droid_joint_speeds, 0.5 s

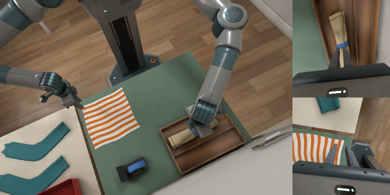R joints 36 80 -64 137 -116 78 147, 347 -395 838, 0 0 -100, -100 -1 0, 32. L joints 80 14 -94 63 -96 80 -40, 728 77 855, 0 0 -100, 100 0 0, 13. Torso joints 741. Base. Camera 841 -117 1702, -39 6 -92, 41 91 -11

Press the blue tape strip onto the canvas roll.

[0.00, 0.00, 0.00, 0.00, 0.00, 0.00, 0.00, 0.75, -0.05, -0.04, -0.01, -0.14, -0.01, -0.04, -0.08, 0.90, 0.000, 0.000, 0.000, 0.000]
